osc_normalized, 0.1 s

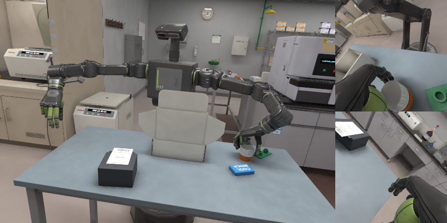R 644 -314 983, 0 0 -100, 88 48 0, 68, tips 15 5 124, 24 89 125, 6 88 125, -10 40 66, -22 39 60. L 362 486 900, 1 -1 -100, 37 93 0, 70, tips 15 -4 125, 24 -88 126, 6 -88 126, -10 -41 58, -22 -41 53. Base. Camera 1303 384 1342, -91 -28 -31, -32 95 7

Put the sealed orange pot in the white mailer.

[0.000, 0.000, 0.000, 0.000, 0.000, 0.000, -0.43, 0.000, 0.000, 0.000, 0.000, 0.000, 0.000, 0.000, 0.000, 0.000, 0.000, 0.000, 0.000, 0.000, 0.000, 0.000, 0.001, -0.002, 0.000, -0.001, 0.000, 0.049, -0.48, 0.000, 0.000, 0.000, 0.000, 0.000, 0.000, 0.000, 0.000, 0.000, 0.000, 0.005, 0.014, -0.003, -0.004, 0.008, 0.000, 0.000, 0.000]
